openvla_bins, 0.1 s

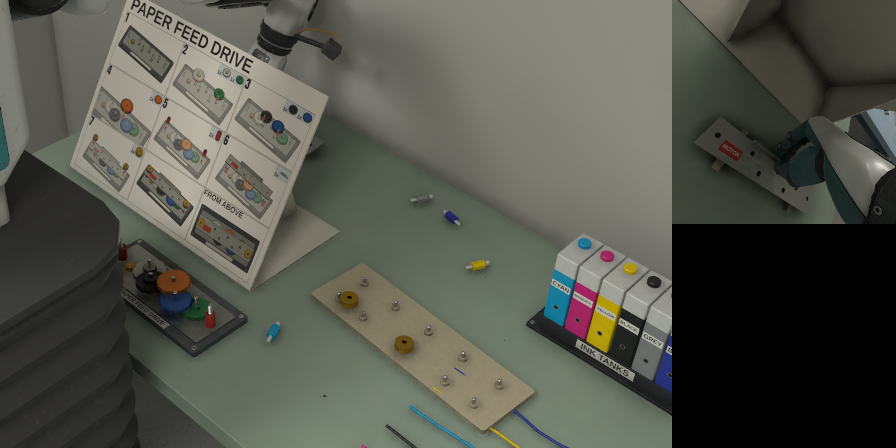R -128 -178 1811, -1 55 83, -67 61 -41, 0, tips 15 39 124, 23 53 125, 6 53 125, -10 40 61, -21 40 55. Base. Camera 1042, 5 -77 -63

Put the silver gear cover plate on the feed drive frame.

128 128 128 128 128 128 0 128 128 128 128 128 128 128 128 128 128 128 128 128 128 127 128 128 128
